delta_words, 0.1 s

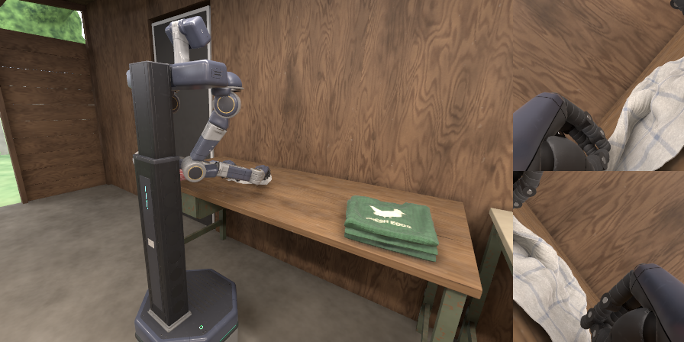R 44 409 1335, 29 72 62, -2 -65 76, 0, tips 14 48 119, 25 48 125, 3 47 125, -13 51 122, -28 53 109. L -126 410 1425, 32 73 60, -60 65 -47, 0, tips 16 -48 121, 21 -57 124, 4 -56 125, -13 -53 122, -27 -55 109. Base. Camera 1243, 1 26 97, 100 -2 0

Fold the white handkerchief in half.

R left 2 down 4 near 3 tipaway 1 tipright 1t495496502i500501500m500503502l500500500 L left 2 down 4 near 3 tipaway 1 tipright 1t501495498i500504499m500501500r500499500l500499500 B500500500
